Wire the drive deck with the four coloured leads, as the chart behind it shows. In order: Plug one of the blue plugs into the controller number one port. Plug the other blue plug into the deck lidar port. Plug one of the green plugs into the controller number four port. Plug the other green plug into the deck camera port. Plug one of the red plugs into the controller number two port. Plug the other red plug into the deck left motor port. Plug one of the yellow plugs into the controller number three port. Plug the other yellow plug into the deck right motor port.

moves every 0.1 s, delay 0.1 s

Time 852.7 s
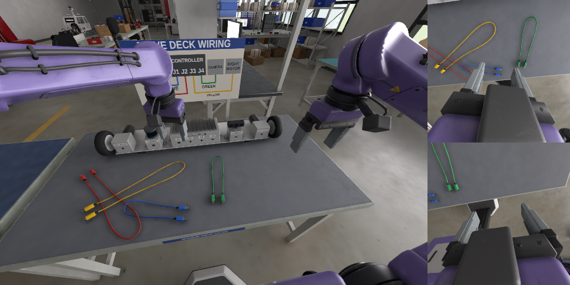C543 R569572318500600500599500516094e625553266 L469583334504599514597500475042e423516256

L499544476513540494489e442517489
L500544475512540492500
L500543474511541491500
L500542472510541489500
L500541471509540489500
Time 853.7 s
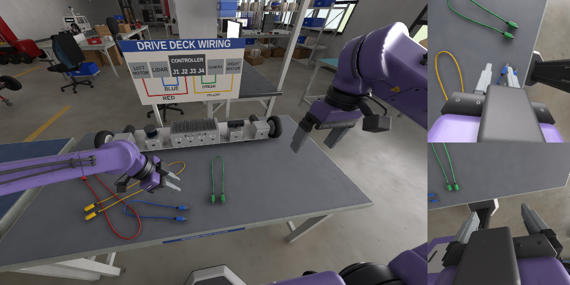C543 R570572318500600500599500516094e626553266 L469621311552585507514500401031e381550253

L499533481501521492500
L499519490500512496500
L500508495
hold
hold
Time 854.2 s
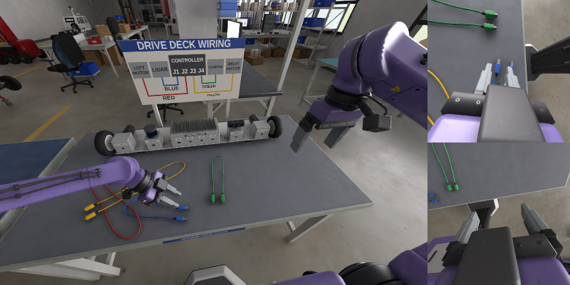C543 R570572318500600500599500516094e625553266 L469630306559581497495500400031e378559254

L500500500500500500500
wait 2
L501506500
L502513499
L504524499500501500500
L505530500
L504531500
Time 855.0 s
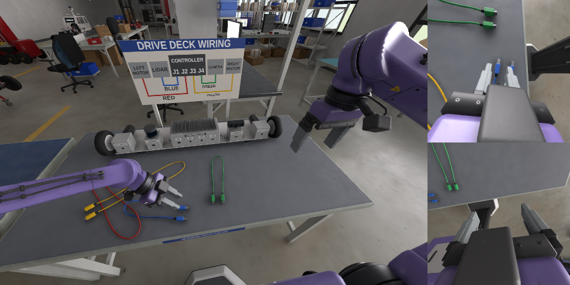C543 R569572318500600500599500516094e625553266 L470635306559581496494500400031e379561257

L503527500
L501520500
L500514499
hold
hold
